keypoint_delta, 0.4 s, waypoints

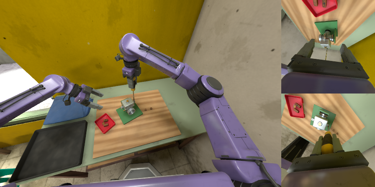R -45 360 400, 0 100 0, 43 0 90, 30. L -240 442 343, 63 77 13, -21 0 98, 85. Base. Camera 641, 0 74 67, 100 0 0

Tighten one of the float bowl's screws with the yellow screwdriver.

R500505501523500524478500474 L500500500
